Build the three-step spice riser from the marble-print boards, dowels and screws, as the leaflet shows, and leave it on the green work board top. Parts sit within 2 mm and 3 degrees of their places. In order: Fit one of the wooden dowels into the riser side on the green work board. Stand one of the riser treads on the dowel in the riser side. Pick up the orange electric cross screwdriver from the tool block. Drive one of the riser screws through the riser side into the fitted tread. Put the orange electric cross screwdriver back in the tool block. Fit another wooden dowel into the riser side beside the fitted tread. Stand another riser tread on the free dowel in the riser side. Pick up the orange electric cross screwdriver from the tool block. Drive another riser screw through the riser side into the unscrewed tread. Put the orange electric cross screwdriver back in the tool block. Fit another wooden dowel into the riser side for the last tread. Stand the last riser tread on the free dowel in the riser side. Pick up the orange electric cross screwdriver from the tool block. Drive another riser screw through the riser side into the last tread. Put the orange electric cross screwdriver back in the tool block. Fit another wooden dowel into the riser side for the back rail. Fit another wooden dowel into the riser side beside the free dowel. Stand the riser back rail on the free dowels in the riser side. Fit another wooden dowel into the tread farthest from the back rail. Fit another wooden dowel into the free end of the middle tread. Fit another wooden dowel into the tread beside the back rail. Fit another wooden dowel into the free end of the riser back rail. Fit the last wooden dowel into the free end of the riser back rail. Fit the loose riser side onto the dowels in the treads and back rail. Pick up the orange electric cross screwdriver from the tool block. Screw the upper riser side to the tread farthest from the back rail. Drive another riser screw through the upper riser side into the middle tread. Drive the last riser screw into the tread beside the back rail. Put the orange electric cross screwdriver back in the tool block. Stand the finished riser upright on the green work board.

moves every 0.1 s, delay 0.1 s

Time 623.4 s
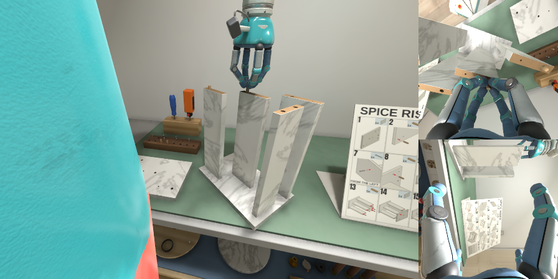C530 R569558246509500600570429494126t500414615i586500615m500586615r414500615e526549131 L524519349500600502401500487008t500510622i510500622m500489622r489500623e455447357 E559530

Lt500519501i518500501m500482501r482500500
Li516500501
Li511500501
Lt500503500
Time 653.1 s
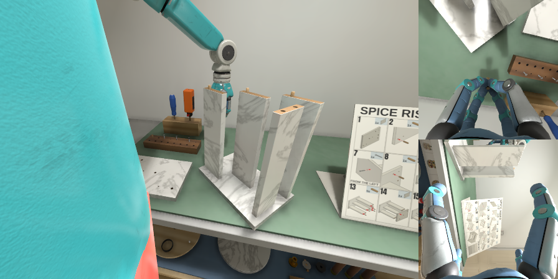C530 R569558246509500600570429494126t500414615i586500615m500586615r414500615e526549131 L513555389500600500430500429002t500507622i507500622m500492623r492500623e460462360 E559530

L527458477500496500500
L524457473500496500500e506479495
L523456470500496499500e506477494
L522455467500496499500
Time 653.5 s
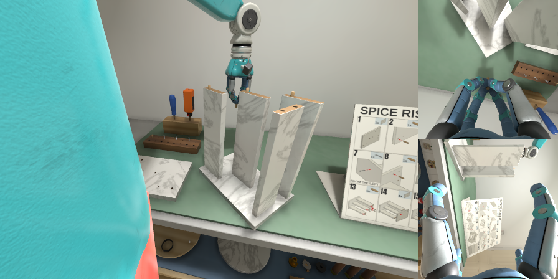C530 R569558246509500600570429494126t500414615i586500615m500586615r414500615e526549131 L525536379500600501434500425002t500507622i507500622m500492623r492500623e462453358 E559530

L521455466499496500500
L520459464499495500500
L519465460500495500500
L516475454500495500500e513483492
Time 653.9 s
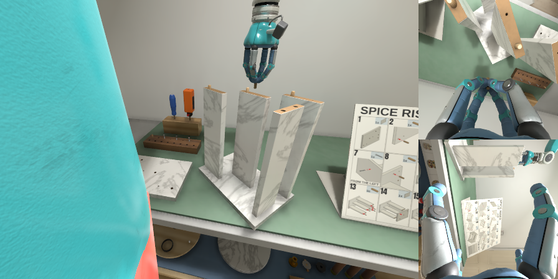C530 R569557246509500600570429494126t500414615i586500615m500586615r414500615e526549131 L535517364500600500439500420002t500507622i507500622m500492623r492500623e465445356 E559530

L513483448500494500500
L509490444500494500500
L507493443499494500500
L504495447499494499500
